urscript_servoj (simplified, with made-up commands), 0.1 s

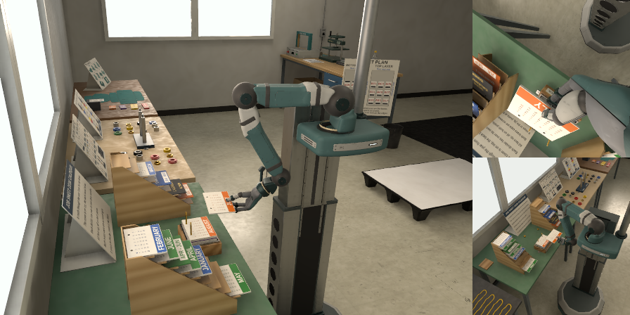R joints 108 82 129 -82 172, -72 -371 969, -23 -97 -4, -10 7 -99, 0, tips 15 39 124, 21 53 125, 5 53 124. Torso joints 918. Base. Camera 1262 -823 1750, -87 31 -38, 33 94 2
servoj([1.8902, 1.4268, 2.2571, -1.4306, 2.9993])
rq_move(255)
set_thumb([0.015, 0.039, 0.124])
set_index([0.021, 0.053, 0.125])
set_middle([0.005, 0.053, 0.124])
set_torso([0.918])
set_base([0.000, 0.000, 0.0000])

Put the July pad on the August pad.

servoj([1.8943, 1.4264, 2.2564, -1.4296, 2.9975])
set_thumb([0.017, 0.057, 0.116])
set_index([0.020, 0.042, 0.120])
set_middle([0.004, 0.049, 0.122])
set_base([0.034, 0.000, -0.0016])
